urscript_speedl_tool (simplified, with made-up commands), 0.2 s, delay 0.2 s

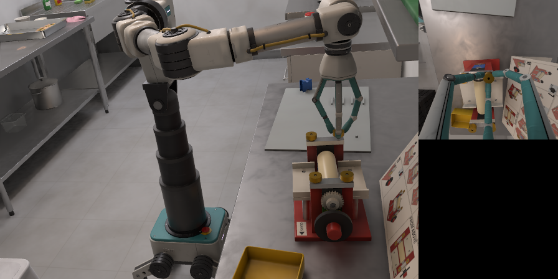R 249 550 1021, -1 100 0, 75 0 -67, 21, tips 0 -16 199, 16 8 199, -15 9 199. Base. Camera 727, -6 46 89, 99 13 0

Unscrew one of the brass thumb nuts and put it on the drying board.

speedl(in_tool([-0.002, 0.000, -0.007, 0.00, 0.00, 0.00]), a=5)
rq_move(246)
set_thumb([0.000, 0.000, 0.000])
set_index([-0.002, 0.008, 0.004])
set_middle([0.000, 0.000, 0.000])
set_base([0.000, 0.000, 0.00])
